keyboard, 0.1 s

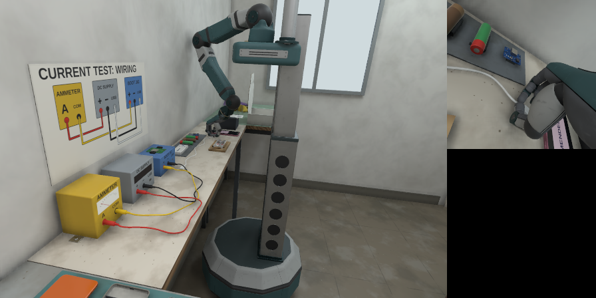R -42 417 1381, 1 100 2, -81 0 58, 0, tips 18 35 105, 19 51 107, 6 43 66. Base. Camera 412, 1 33 94, 100 -4 0

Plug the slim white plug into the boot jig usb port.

> a3 r4 s4 q1
